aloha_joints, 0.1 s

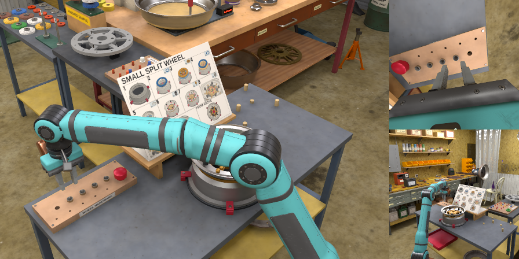R joints -49 24 70 0 86 36, 615 632 76, 0 -1 -100, -23 97 -1, 31. Base. Camera -378 736 986, 70 -38 -60, -46 -89 2
[-0.851, 0.425, 1.215, -0.005, 1.500, 0.622, 0.28, 0.000, 0.000, 0.000]

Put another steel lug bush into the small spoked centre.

[-0.854, 0.433, 1.251, -0.002, 1.451, 0.614, 0.28, 0.000, 0.000, 0.000]
